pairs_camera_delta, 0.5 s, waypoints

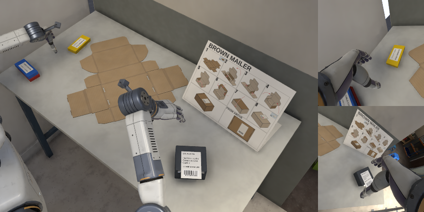R 10 56 1134, 0 62 79, 83 -43 34, 96, tips 15 -12 123, 21 106 124, 4 106 125, -13 107 122, -28 104 102. L -523 -309 1663, 18 49 85, 33 79 -52, 84, tips 15 3 125, 21 -96 126, 4 -96 126, -13 -97 121, -28 -97 106. Base. Camera 1219, 0 -62 -79

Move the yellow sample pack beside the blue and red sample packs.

R: position x=+0 y=+0 z=+0 rotation rx=+0.0 ry=+0.0 rz=+0.0 | L: position x=+71 y=-46 z=+40 rotation rx=+1.4 ry=-16.2 rz=-33.2 grip=+1 thumb thumb_x=+0 thumb_y=+0 thumb_z=+0 index index_x=+0 index_y=+0 index_z=+0 middle middle_x=+0 middle_y=+0 middle_z=+0 ring ring_x=+0 ring_y=+0 ring_z=+0 little little_x=+0 little_y=+0 little_z=+0 | base forward=+0 left=+0 turn_left=+0.0
